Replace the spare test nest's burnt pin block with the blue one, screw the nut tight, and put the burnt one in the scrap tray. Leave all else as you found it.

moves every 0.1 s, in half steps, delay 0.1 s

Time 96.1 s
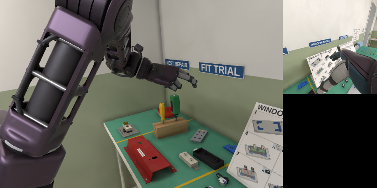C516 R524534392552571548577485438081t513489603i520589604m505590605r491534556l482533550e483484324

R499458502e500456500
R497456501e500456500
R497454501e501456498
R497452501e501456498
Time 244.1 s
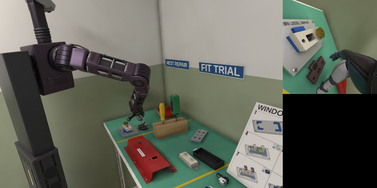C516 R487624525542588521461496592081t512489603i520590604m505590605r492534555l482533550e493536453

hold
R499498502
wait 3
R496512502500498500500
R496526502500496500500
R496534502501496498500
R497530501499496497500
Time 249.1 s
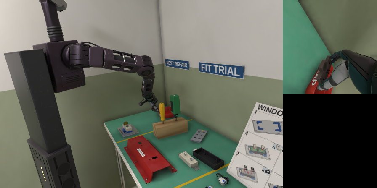C516 R515618564546588512482497598073t513497605i521584605m505580605r492536547l482535543e503531490

B534480499
B521488499
hold
Rt500518501i498486502
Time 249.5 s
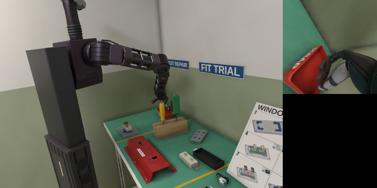C516 R533619569545588511482497598073t513497605i521584605m505580605r492536547l482535543e520531494

hold
hold
hold
hold
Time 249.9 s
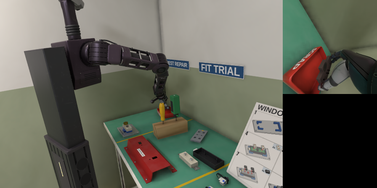C516 R531618568546588512482497598073t512497605i520584605m505580605r492536547l482535543e519531495

hold
hold
hold
hold
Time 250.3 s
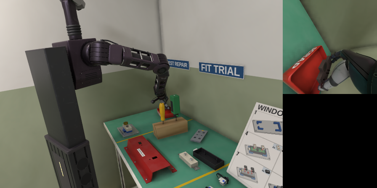C516 R532618568546588511482497598073t512497605i520584605m505580605r492536547l482535543e519531495

R498512499
R497526501
R496538500
R497544498
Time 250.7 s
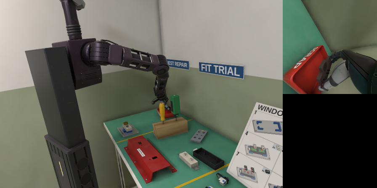C516 R532621568546588511482497598073t512497605i520584605m505580605r492536547l482535543e518534495

R497540498
R498530499t502518502i498486502
R498522499
R497518498
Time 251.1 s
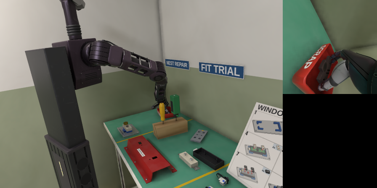C516 R532629568546588511482497598073t512497605i520584605m505580605r492536547l482535543e515542495

R496510500
hold
hold
Rt501514502i499490502m501497501
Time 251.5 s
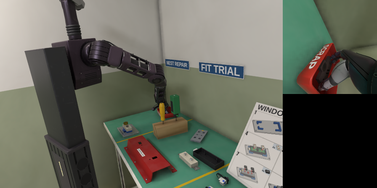C516 R532631568546588512482496598073t513496605i520584605m504580605r492536547l482535543e513544495

R498500499t500505501i500497501m501499501
Rt500499500i500501500m500501500
R499498502t500497500i500503500m500503500
R499484502t500496499i500504499m500506500
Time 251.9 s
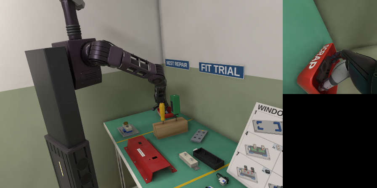C516 R532631568546588512482496598075t513495605i520585605m504580605r492536547l482535543e513544494

R497464501t500496499i500504499m501511500r500500501l501498502
R497440498502500501500i500502499m501508500r500499505l500499502
R491424487504502500500i500502499m501504500l500498505e539434482
R476420466512506503500r500499503l500499504
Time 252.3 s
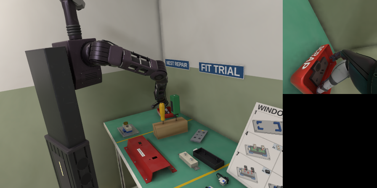C516 R532625568546588512482496598081t513491604i520589604m505590605r492535549l482534544e517538494

R461424445521512504500t500499500r500500502l500500503
R453430433527514505500r500500502l501500501
R447432429529516506500l501500501
R451438434529514506500r500500502l500500501e514504410
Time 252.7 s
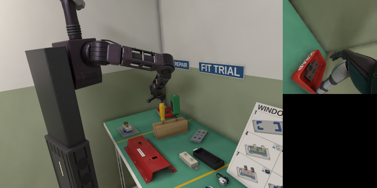C516 R525609559545587520489483598081t513489603i520590604m505590605r492534553l482533548e525531479

R458444443525512506500l500500501
R467458458518510504500l500500501
R476474471512506503500r500499501
R488488485509504501500
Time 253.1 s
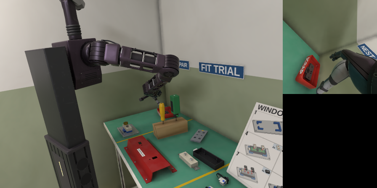C516 R517598548543585531498467594081t513489603i520590604m505590605r492534555l482533550e527531463

R494496494
hold
hold
hold
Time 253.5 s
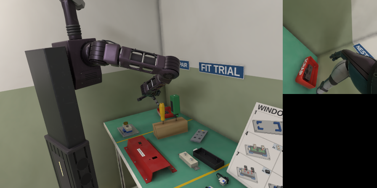C516 R515596546544584533500463593081t513489603i520590604m505590605r492533555l482533550e527532460

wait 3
R497502501
hold
R497500501
hold
hold
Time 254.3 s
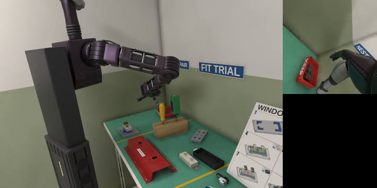C516 R515597546544584533500463593081t513489603i520590604m505590605r492533555l482533550e527533460

hold
hold
hold
hold
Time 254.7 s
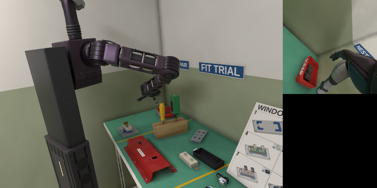C516 R515597546544584533500463593081t513489603i520590604m505590605r492533555l482533550e527532460

hold
hold
hold
hold
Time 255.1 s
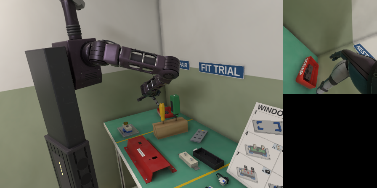C516 R515597546544584533500463593081t513489603i520590604m505590605r492533555l482533550e527532460

done
